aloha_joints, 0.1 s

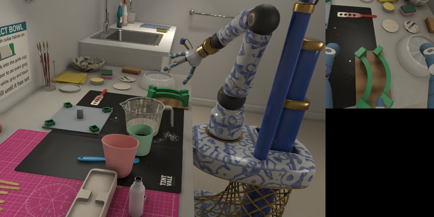R joints 78 -27 7 147 62 46 13, 304 -225 180, 71 -23 -67, -48 -85 -21, 142, tips 0 -82 147, 71 41 147, -71 41 147. Torso joints 379. Base. Camera 294 1059 549, 3 -91 -41, -99 -8 10
[1.365, -0.476, 0.126, 2.558, 1.089, 0.799, 0.234, 1.00, 0.000, -0.082, 0.147, 0.071, 0.041, 0.147, -0.071, 0.041, 0.147, 0.379, 0.000, 0.000, 0.000]

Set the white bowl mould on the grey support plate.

[1.352, -0.444, 0.144, 2.519, 1.045, 0.764, 0.157, 0.93, 0.000, -0.073, 0.147, 0.063, 0.036, 0.147, -0.063, 0.036, 0.147, 0.379, 0.000, 0.000, 0.000]
